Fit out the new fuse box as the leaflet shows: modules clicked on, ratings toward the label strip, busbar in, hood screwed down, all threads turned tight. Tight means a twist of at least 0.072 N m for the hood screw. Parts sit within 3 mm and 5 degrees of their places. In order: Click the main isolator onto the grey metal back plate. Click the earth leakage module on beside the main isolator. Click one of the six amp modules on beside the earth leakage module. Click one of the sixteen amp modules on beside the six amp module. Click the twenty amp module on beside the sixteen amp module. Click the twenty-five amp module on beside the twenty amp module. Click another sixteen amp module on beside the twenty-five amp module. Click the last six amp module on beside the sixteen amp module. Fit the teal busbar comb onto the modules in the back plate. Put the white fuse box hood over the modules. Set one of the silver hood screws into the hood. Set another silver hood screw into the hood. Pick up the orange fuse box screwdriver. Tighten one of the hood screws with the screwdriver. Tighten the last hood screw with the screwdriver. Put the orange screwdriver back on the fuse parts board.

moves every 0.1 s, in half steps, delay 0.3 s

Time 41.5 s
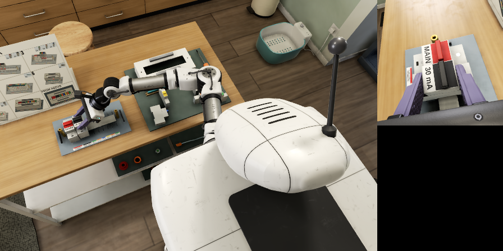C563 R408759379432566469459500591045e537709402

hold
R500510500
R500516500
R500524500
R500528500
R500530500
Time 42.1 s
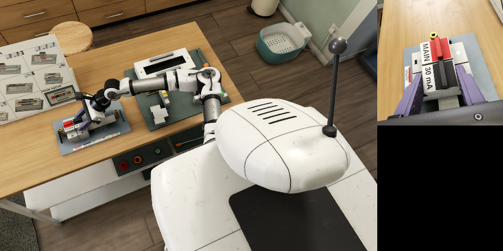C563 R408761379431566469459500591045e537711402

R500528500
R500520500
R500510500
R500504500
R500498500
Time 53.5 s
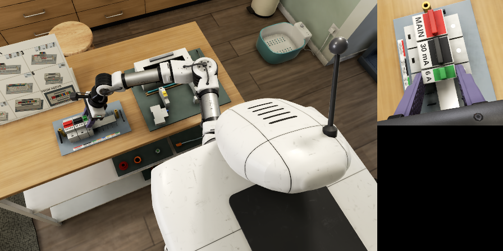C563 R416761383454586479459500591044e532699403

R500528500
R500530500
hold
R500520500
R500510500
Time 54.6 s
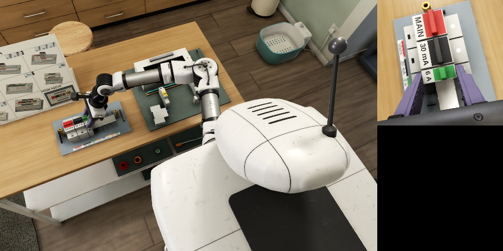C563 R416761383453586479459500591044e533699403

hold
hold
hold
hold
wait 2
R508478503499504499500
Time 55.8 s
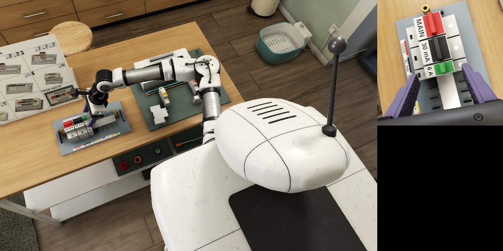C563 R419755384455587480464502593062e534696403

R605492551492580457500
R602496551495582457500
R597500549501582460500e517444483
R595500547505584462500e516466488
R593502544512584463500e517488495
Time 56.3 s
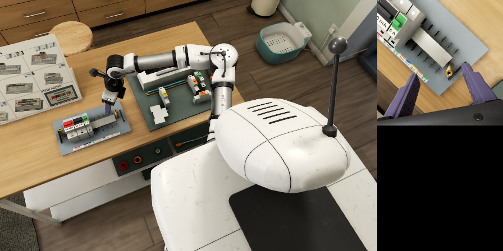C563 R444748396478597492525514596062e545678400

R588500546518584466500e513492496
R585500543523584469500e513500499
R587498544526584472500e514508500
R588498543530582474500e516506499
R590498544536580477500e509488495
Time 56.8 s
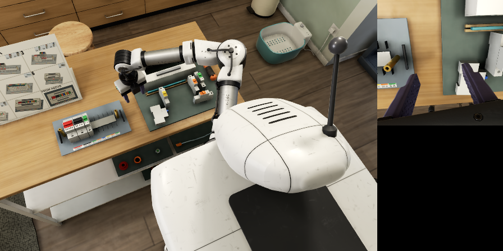C563 R467748408508600505585491552062e550669398

R590496544543578478500
R591494546547578480500
R594496548550576483500e509484492
R598496550553572485500e523508498
R604496550557566487500e530508496
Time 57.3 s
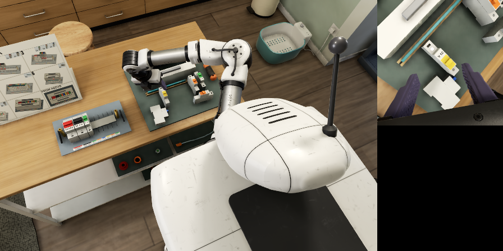C563 R490748419537591518592468477062e554667396

R606496553558560488500
R601500550553550491500
R587504544543538495500
R563512531528524498500
R541516519514512497500
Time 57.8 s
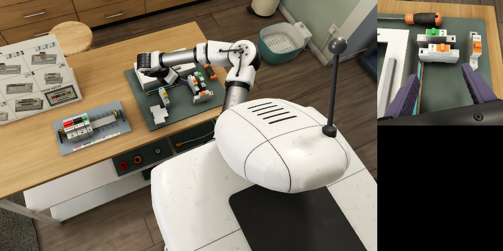C563 R516747432561574529555486418062e559666394

R518512510
hold
hold
hold
R500516500
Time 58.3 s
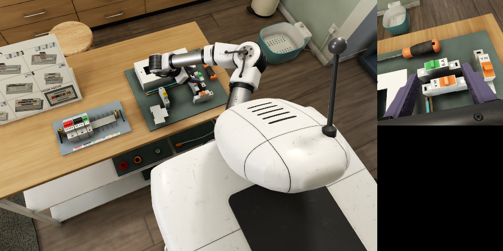C563 R529749438567567531542500409062e564666393

R500532500501500501500
R500546500
R500548500
R499542501
R499532499
R500516500
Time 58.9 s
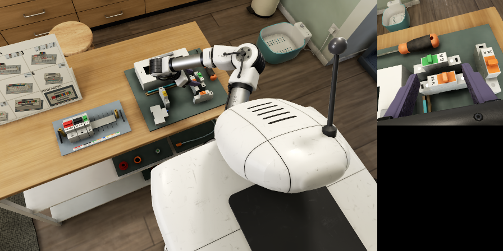C563 R529756438567567531541501409062e563670395

R500506500
hold
hold
R500500500500500500460
R500500500500500500460
R500500500500500500460
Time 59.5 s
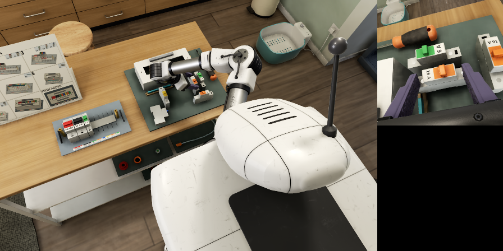C563 R528762438567567531542501409062e562674397

R500500500500500500460
R500500500500500500460
R500500500500500500490
R500496500500500500490
R500474500500500500490
R500446500497498500500
R494416497483486503500
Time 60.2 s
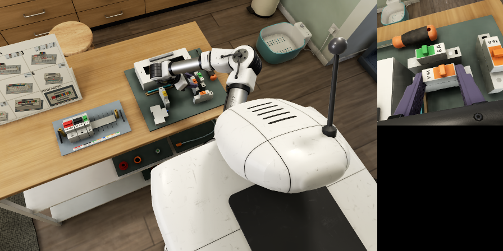C563 R528762438567567531542501409044e562674397

R482402490467472506500e532440467
R452410476453458512500e537472475
R424434462445446515500e526496489
R405466453442436517500e506510503
R395490449444430520500e494520511
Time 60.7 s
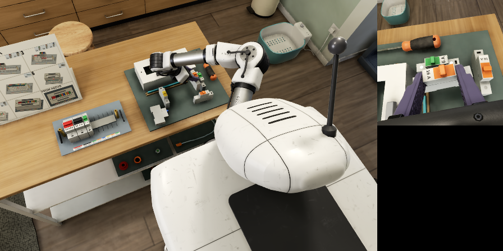C563 R527747437562572530551492414044e566664392

R395504449449426522500
R399506450453424526500
R402506450458422529500
R405506450464420532500
R405504453470418535500
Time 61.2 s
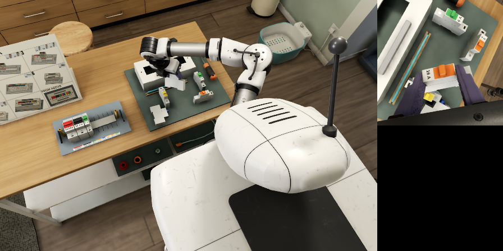C563 R504738426535592518590472466044e568667392

R406502454475418538500
R406502454481418541500
R408502453488418542500
R408500453493418545500e490580513
R406498452499418548500e481586512
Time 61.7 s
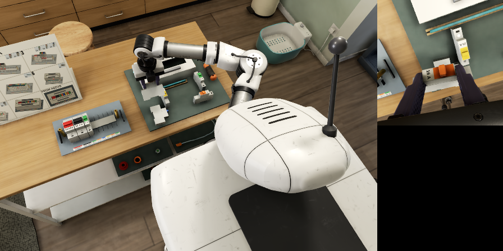C563 R479738414500600502592499540044e568679396

R402498450505422551500
R399498450512424553500
R395502446517428555500
R392510446522432557500
R394528447523438556500
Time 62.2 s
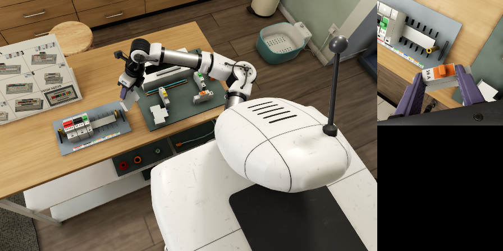C563 R455737402465593485536528589044e564699399

R400544451523448550500
R423564460519462540500
R448574472514476526500
R472568485507490513500
R487550493
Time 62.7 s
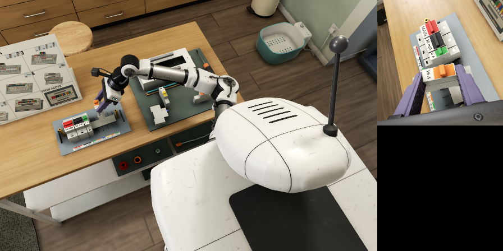C563 R428742389437573472470510595044e552721399

R497528497
R500510500500500500500
hold
hold
R500504500
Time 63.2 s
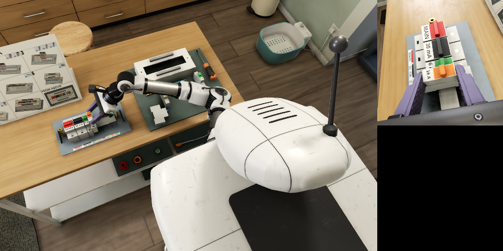C563 R420756385432567470459500591044e549732395

R500510500
R500512500
R500512500
R500514500
R500516500
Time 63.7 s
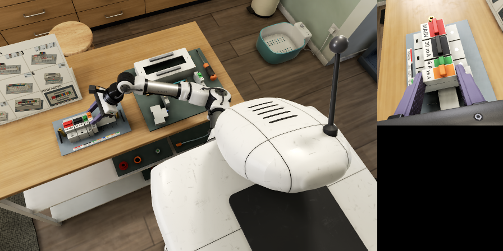C563 R420757385432567470459500591044e549732395

R500510500
R500504500
hold
hold
R500510500
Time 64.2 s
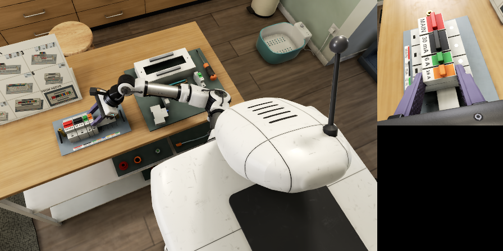C563 R420760385432566470459500591044e549734394

R500516500
R500522500
R500528500
R500530500
R497528500
R497520500
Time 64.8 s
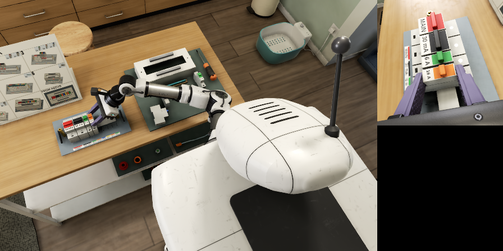C563 R420761385431565470459499591044e550735394

R499510499
R500504500
R500498500
hold
hold
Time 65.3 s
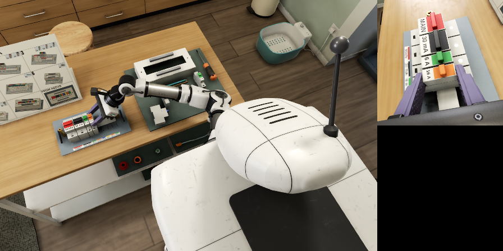C563 R420761385431565470459500591044e550735394

R500498500501500499518
hold
hold
hold
hold
hold
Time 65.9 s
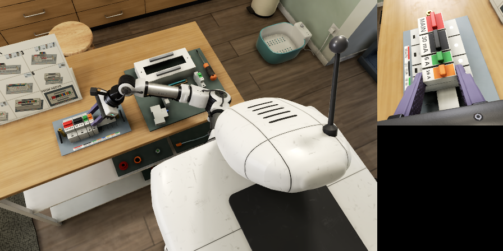C563 R420761385431566470459500591047e550734394

hold
hold
R507478502500500497500e501494504
R520456503501500496500
R552448511506500486500
R586458520509502475500
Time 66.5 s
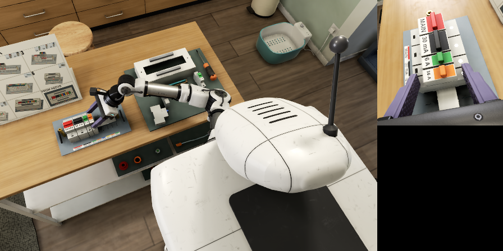C563 R420760385432567470459500591062e549734394

R610476525512502466500
R620494526515502461500
R623508526518502455500
R624514528518504452500
R625516526519504451500
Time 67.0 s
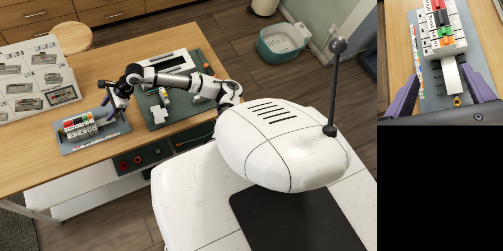C563 R439751389446580476461500592062e558722397

R627516528519504454500
R627520528518502455500e541446488
R624522528516502459500
R610528525515502466500
R592534520512502475500
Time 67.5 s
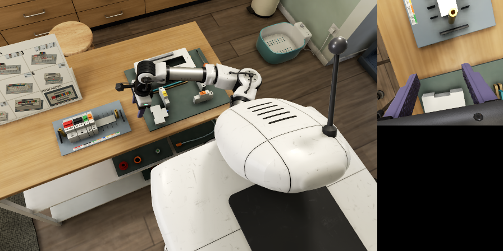C563 R471754396481598493464500593062e571703397

R562536512506502483500
R534532506
R514520503
hold
hold
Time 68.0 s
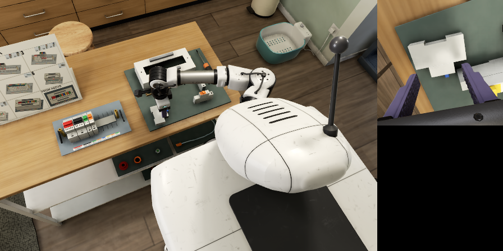C563 R494762400504600502466499594062e581696392

hold
R508510506497492506492
R515520510496484510500
R514528509497488508500
R506528503
R500530500
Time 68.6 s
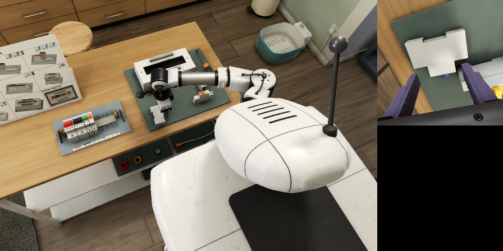C563 R495764401503600502464500593062e583698391

R500530497
R495522489500508500500
R491514476500516500500
R489506466500514500500
R492504463
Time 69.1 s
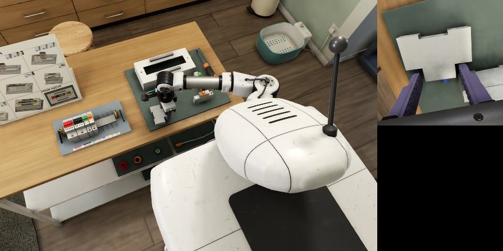C563 R497772402500600500459499591054e586702389

R495502469499500504500e504512496
R496500479497500508500e519522488
R499498490491500520500e542528471
R500496500487500532500e562538452
R503494506482500548500
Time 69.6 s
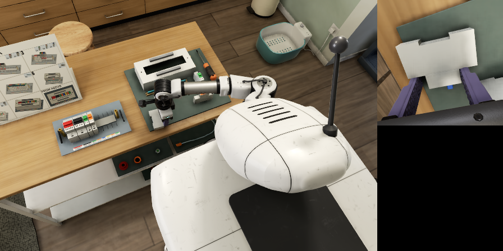C563 R495774394499600500467499594054e585704389

R501492507481500558500
R500494506478500563500
R496496501478500563500
R496500499481500552500
R496500499487500538500
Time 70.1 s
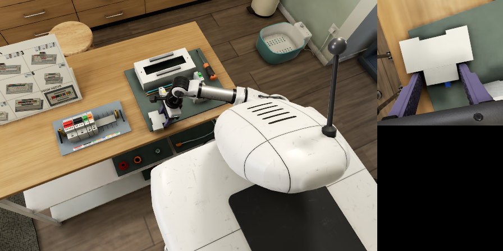C563 R495772394467594489467500594054e601717375

R497502500493500521500
hold
hold
hold
R500500500500500500460
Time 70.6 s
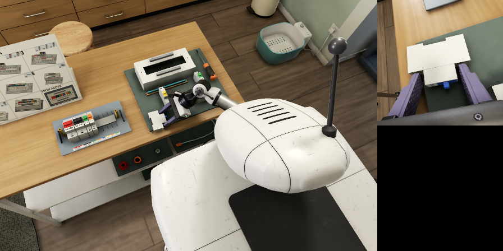C563 R494772394433571477467499594054e608735356

R500500500500500500460
R500500500500500500460
R500500500501500499460
R500500500501500499490
R500500500500500500490
R501490499500500494490e498494507
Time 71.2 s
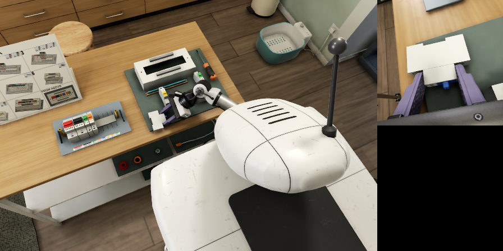C563 R494772394433570477467499594045e608736356

R503472500505500485500
R501460501513500468500
R503460503521498447500
R499466504527498433500
R494472506530500427500
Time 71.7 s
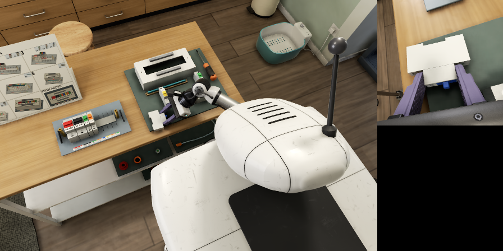C563 R495770394436574478467500594044e608733358

R491476505530500427500
R489478505528500426500e351386602
R486480505527498427500
R483478505527498427500
R482480504527500427500e303410537
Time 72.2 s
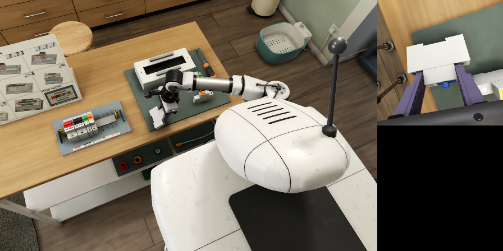C563 R494762395488599497466498594044e591699386

R477484502525500431500e298414512
R477492502521498444500e332442495
R484506501515498461500e386486494
R496514501509500478500e439510497
R500510500e473508498
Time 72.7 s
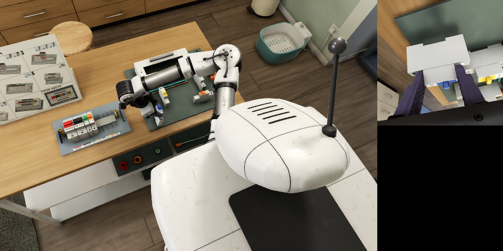C563 R489757396550584520464499593044e543676400

Re493500498
hold
hold
R500508500
R500516500
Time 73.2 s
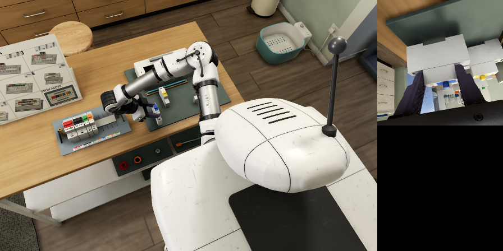C563 R487759396565572526464499593044e527674399

R499516499
R499512499
R501506499
hold
hold
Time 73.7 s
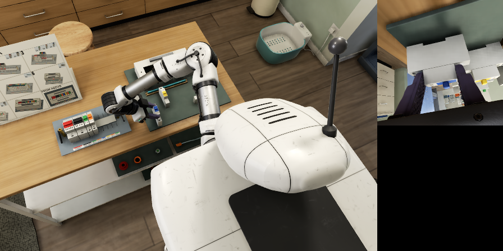C563 R487761396565572526464499593044e527676400

hold
R500502500500500500518
hold
hold
hold
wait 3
